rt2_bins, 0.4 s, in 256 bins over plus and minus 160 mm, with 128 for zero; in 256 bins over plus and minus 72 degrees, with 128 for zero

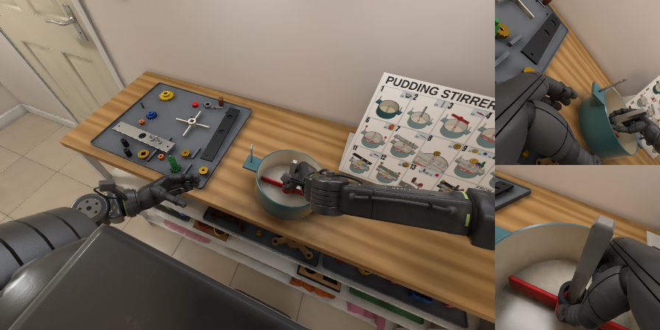R 467 58 60, 1 44 -90, 100 0 1, 17, tips 13 17 105, 12 57 105, 5 38 55, -8 36 48, -18 34 44. L 299 265 126, 29 -96 -3, -89 -29 36, 81, tips 13 10 103, 18 -89 104, 3 -90 105, -11 -90 102, -24 -88 86. Base. Camera 119 31 588, 54 24 -81, 41 -91 0

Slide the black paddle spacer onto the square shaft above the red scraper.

0 128 128 125 128 128 128 248 128 128 128 128 128 128 128 128 128 128 128 128 128 128 128 128 128 128 128 128 128 0 128 128 128 128 128 128 128 128 128 128 128 128 128 128 128 128 128 128
